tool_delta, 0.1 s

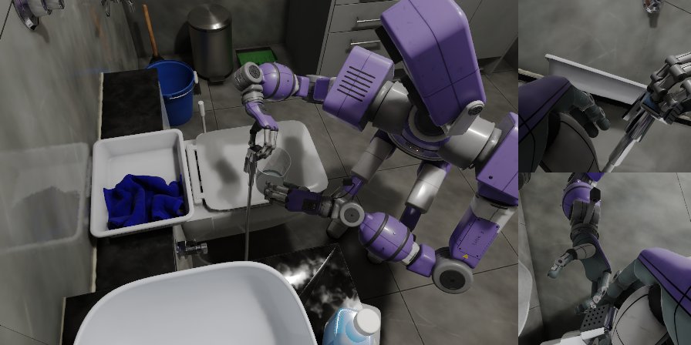R 29 805 650, -25 73 -63, 74 -28 -61, 30, tips 14 24 124, 21 68 125, 4 69 125, -12 69 121. L 89 867 574, -61 40 68, 77 49 40, 58, tips 15 -10 124, 21 -83 125, 4 -83 125, -12 -84 122. Camera 1466, 3 81 58, 100 -4 0

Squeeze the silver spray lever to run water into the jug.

R500500499500500500485t502539483i499478492m501489496r500494498 L528463505507501487501t500500500i500500500m500500500r500501500
